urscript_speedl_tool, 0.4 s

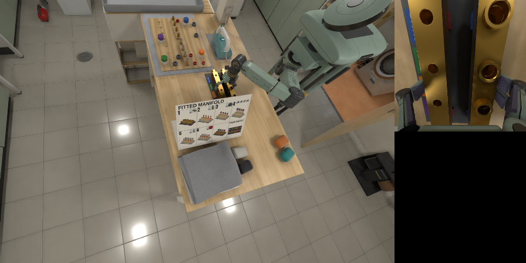R 368 925 719, -3 100 -2, 96 3 27, 111. Base. Camera 939, 17 91 37, 98 -19 0

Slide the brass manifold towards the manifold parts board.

speedl(in_tool([-0.001, -0.184, 0.012, 0.00, 0.00, 0.00]), a=5)
rq_move(39)
set_base([0.000, 0.000, 0.000])
